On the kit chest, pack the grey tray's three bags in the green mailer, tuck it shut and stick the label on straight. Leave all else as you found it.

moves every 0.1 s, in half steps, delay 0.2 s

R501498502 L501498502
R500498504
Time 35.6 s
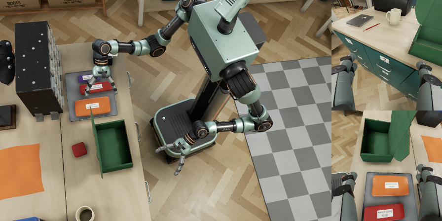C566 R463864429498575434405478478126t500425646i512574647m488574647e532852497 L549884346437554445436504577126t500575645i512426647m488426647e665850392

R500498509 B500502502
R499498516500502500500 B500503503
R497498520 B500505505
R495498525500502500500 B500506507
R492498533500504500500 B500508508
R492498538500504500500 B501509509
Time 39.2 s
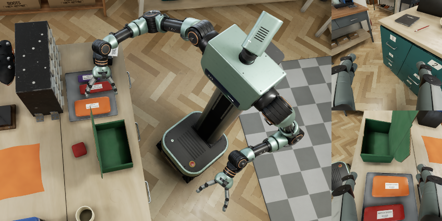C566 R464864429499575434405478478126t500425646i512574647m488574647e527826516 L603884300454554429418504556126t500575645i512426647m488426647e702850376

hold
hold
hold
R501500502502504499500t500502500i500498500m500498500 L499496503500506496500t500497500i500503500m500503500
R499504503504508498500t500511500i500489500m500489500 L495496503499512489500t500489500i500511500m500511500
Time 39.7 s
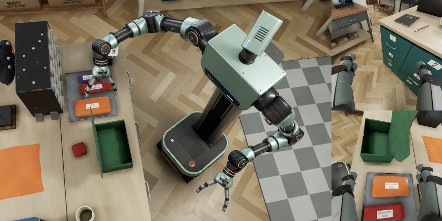C566 R464864428499575434405478478126t500425646i512574647m488574647e527826516 L603884300454554429418504556126t500575645i512426647m488426647e702850376

R498508501506512495500t500505502i500497501m500497501 L487494502495522482500t500488500i500512500m500512500
R496512500509518491500t500511503i500492502m500492502 L480492501494534474500t500490500i500511500m500511500
R494518501512526489500t500501499i500497499m500497499 L474490502492546466500t500493500i500511500m500511500
R492522502514534488500i500498499m500498499 L468486503492556462500t500494500i500511500m500511500
R492524502514538488500t500499497i500500498m500500498 L465482507488564459500t500495500i500511500m500511500
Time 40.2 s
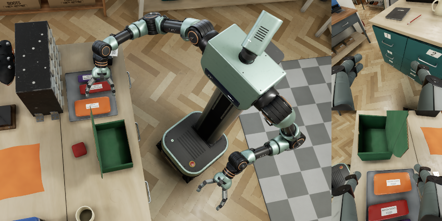C566 R462868429494580440401486491110t500436648i512564648m488564648e527830513 L598883301449561439438522575102t500561646i512442647m488442647e702849366

R490524503512542489500t500501500i500499500m500499500 L466478508486570460500t500494500i500504500m500504500
R489524505512544489500t500513503i500489502m500489502 L465476511486574464500t500493500i500504500m500504500
R490524503510546488500t500504501i500497501m500497501 L463474512486574469500t500492500i500504500m500504500
R490526503510550488500t500509501i500493501m500493501 L461472511487578475500t500501500i500503500m500503500
R488526504509550491500t500494498i500505499m500505499 L461472511491576482500t500492500i500510500m500510500
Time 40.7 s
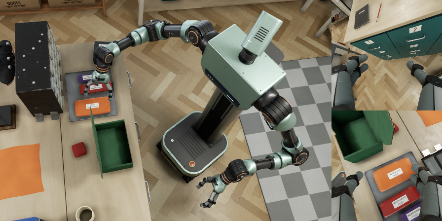C566 R458875430483587454405497530099t500442648i512558648m488558648e529837507 L588878304442575467507545589081t500551646i512452647m488452647e697845345

R488526504506556490500 L459468512492580488500t500497500i500501500m500501500
R488526504506558490500 L459466512495580498500t500499500i500500499m500500499
R488526504505558493500i500502499m500502499 L459462512498580510500t500500499i500497500m500497500
R490526503504560494500 L460460509503578519500i500498500m500498500
R490522503504560494500 L463462510506572529500
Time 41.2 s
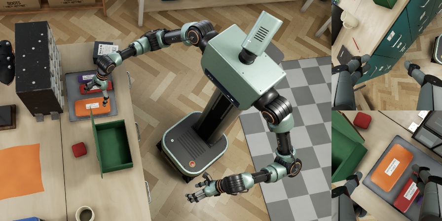C566 R454883431472592472432501573109t500436646i512562647m488562647e532845496 L576869307437577507566549557075t500548646i512456646m488456646e684844332

R489520501502558495500 L465462511507566537500
R492518502502548495500 L471468510510552537500
R495514503501538497500 L479474506510536533500
R499508503502528499500 L487480505507524528500
R501502502500516500500 L494486505505514518500
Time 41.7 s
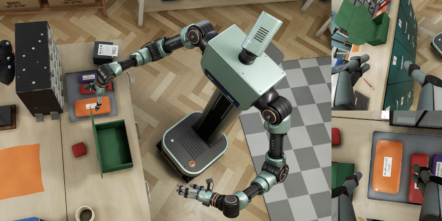C566 R451889432467594489474502597109t500436646i512562647m488562647e533850485 L567860310432555548570567523075t500547645i512455647m488455647e670847328

R501500502500508500500 L500494504502506508500
hold
hold
L500498500500500500500
hold
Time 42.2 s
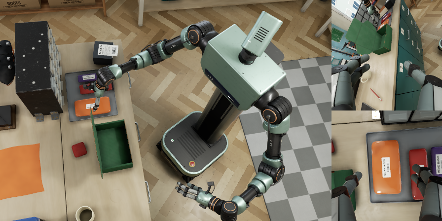C566 R451890432466594492482502598109t500436646i512562647m488562647e533851483 L566859311431548554566572520075t500547645i512455647m488455647e668847328

hold
hold
L504498503
R502496504
R505496504
hold
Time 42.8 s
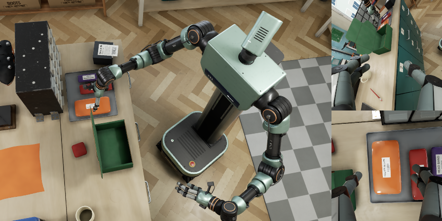C566 R451890432467594492482502598109t500436646i512562647m488562647e533851483 L566858311431548554566572520075t500547645i512455647m488455647e668847328

hold
hold
R498508501499500498500
R496522500500500496500
R493540499499498494500
R488556499499498494500
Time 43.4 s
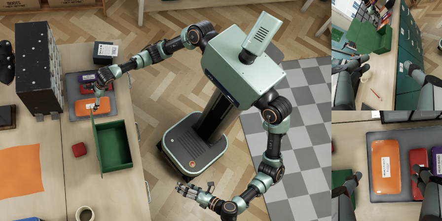C566 R451892432468594492482502598109t500436646i512562647m488562647e533851482 L566858311431548554566572520075t500547645i512455647m488455647e668847328

R488556499499500494500
R493548499499500494500
R496536500
R498526501
R501518502
